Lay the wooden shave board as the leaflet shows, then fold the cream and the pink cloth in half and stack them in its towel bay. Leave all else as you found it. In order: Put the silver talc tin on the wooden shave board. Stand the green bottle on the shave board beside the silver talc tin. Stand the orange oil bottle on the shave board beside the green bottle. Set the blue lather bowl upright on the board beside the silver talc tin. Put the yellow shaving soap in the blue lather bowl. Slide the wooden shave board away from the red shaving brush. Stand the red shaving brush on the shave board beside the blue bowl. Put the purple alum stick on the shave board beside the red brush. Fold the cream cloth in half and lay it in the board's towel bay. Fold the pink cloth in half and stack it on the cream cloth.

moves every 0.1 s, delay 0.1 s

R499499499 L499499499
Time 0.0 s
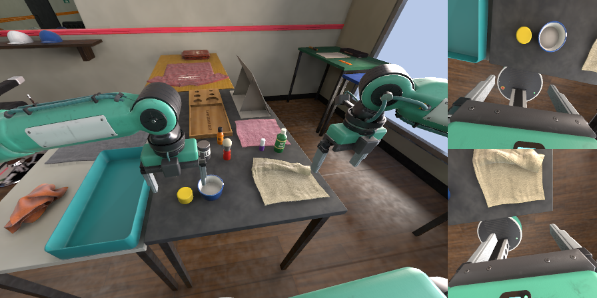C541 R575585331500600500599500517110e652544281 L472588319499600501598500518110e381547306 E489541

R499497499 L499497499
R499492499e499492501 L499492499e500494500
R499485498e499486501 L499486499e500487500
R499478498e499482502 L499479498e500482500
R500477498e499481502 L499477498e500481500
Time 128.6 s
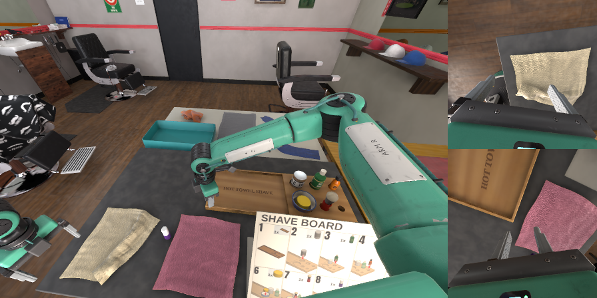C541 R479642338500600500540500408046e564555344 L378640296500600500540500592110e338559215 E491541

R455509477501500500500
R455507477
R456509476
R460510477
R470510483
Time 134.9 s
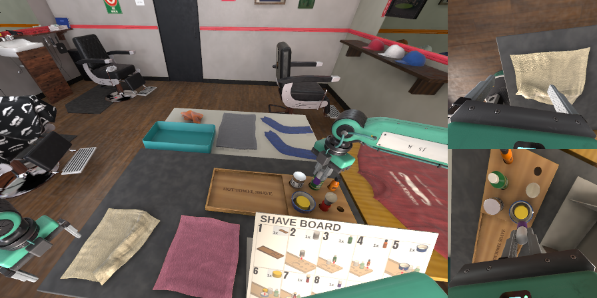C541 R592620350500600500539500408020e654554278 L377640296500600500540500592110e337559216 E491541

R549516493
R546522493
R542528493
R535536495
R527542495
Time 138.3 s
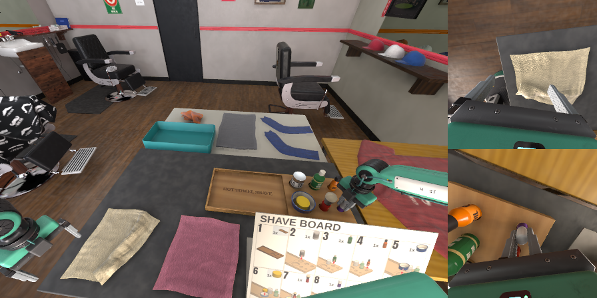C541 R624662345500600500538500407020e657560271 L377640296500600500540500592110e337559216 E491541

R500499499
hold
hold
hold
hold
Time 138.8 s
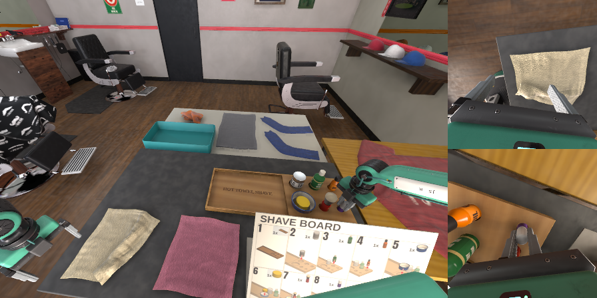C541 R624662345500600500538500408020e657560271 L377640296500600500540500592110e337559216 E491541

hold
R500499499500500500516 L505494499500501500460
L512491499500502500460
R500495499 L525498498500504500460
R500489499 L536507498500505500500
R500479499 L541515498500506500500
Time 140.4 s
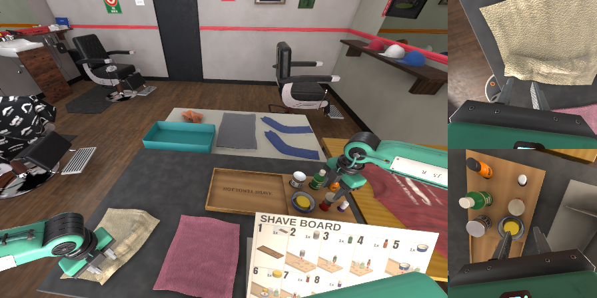C541 R592632343500600500525500403045e654557278 L407656295500600500555500584036e339563244 E491541

R449493494500505500500
R449494494500505500500
R449495494500505500500
R448496495500505500500
R448497495500505501500e468492544
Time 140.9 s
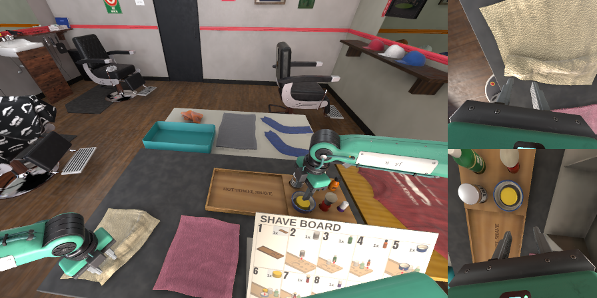C541 R563628340501600500515500401045e642554301 L407656295500600500555500584036e339563244 E491541

R449499495500505501500
R449499495500506500500
R449500495501506500500
R449502495501505500500e454499538
R449503495500505501500e453499534
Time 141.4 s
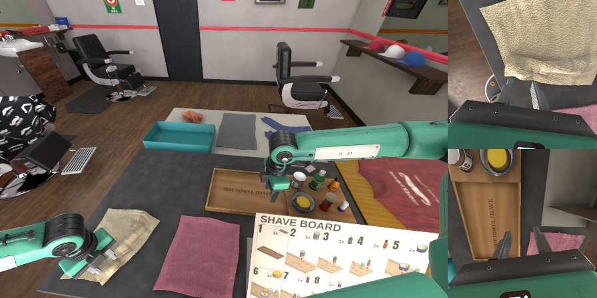C541 R533629338501600500505500400045e620552324 L407656295500600500555500584036e339563244 E491541

R449504495500505501500e450501531
R450505495501505500500
R454507496501504501500
R467510496500503501500
R481510498500503501500
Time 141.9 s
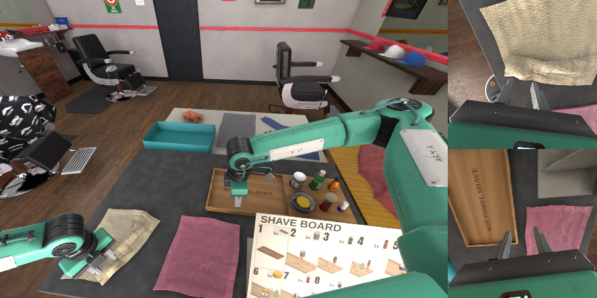C541 R506632335500600500496500400045e596554337 L407656295500600500555500584036e339563244 E491541

R492506498
R499501499
hold
hold
hold
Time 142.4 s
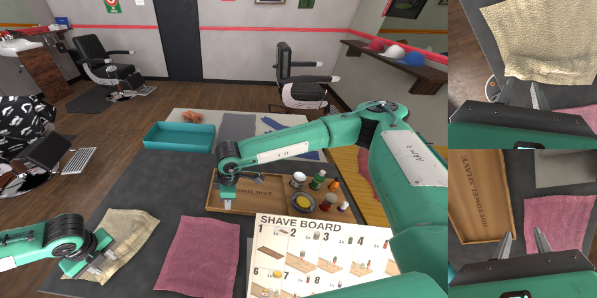C541 R502635335500600500494500400045e594556338 L407656295500600500555500584036e339563244 E491541

hold
hold
R502500499
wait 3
L502505500
L503511501
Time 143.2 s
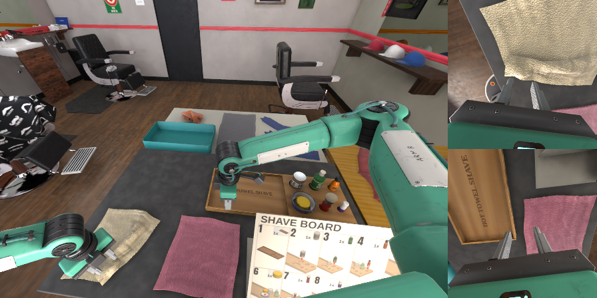C541 R503635335500600500494500400045e594556338 L407656295500600500555500584036e339563245 E491541

L504517502
L504521503501500500500
L503519502
L502515500
L502513499
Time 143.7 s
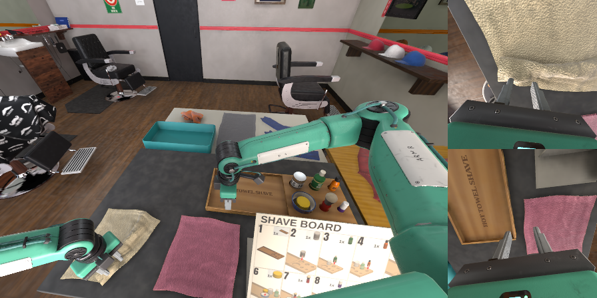C541 R503635335500600500494500400045e594556338 L408666296500600500555500584036e341568250 E491541

L501510499
L500505499
hold
hold
L501500499
hold
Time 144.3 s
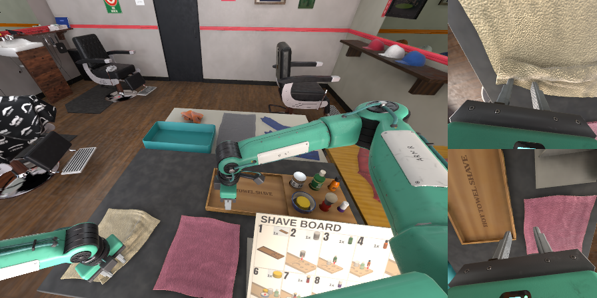C541 R503635335500600500494500400045e594556338 L408670296500600500555500584036e341569251 E491541

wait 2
L504500499500499500500
L508500499500496500500
L513500499500492500500
L519500498500489500500
L521500498500487500500
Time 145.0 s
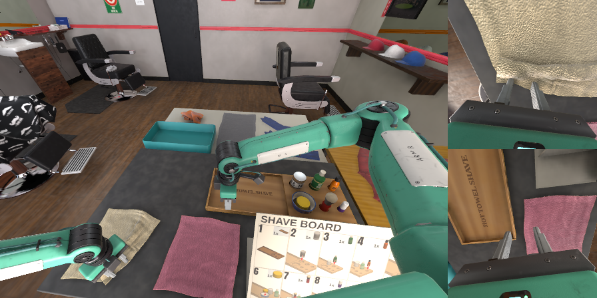C541 R503635335500600500494500400045e594556338 L412671296500600500547500588036e343571255 E491541

L522500497500487500500
L523500497500487500500
L523500497500487500500
L520500498500488500500
L515500498500491500500
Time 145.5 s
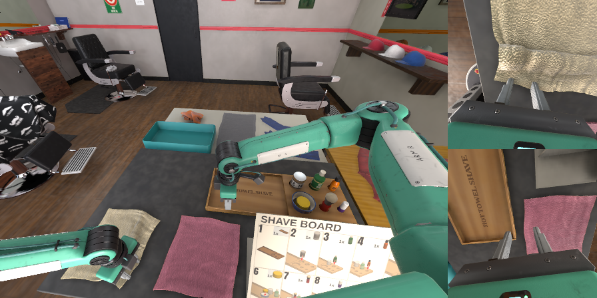C541 R503635335500600500494500400045e594556338 L424671295500600500523500597036e347577263 E491541

L510500498500495500500
L505500499
L502500499500500499500
hold
hold
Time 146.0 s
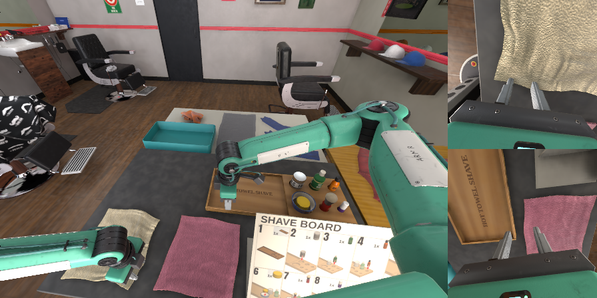C541 R503635335500600500494500400045e594556338 L427671295500600501516499599036e348579264 E491541

L501494499
L501487499
L501479499499500500500
L501474500
R501499499 L500477500
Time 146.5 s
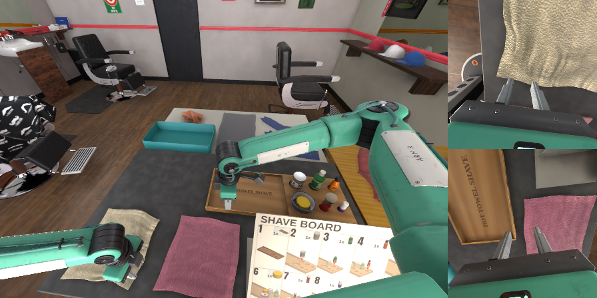C541 R503635335500600500494500400045e594556338 L427664295500600500517500599036e346575263 E491541

L500484499e498490500
L501492499
hold
hold
hold
